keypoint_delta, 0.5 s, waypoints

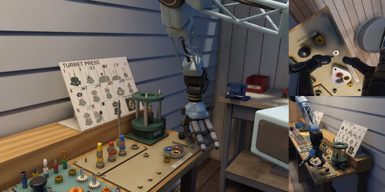R 222 447 1030, 1 100 -3, 37 -4 -93, 31, tips 0 -28 158, 30 124 157, 0 26 160, -30 122 159. Camera 488, 0 24 97, 100 -2 0

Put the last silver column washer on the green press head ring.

R500535501498501504501501495t500500500i500499501m500500500r500503497
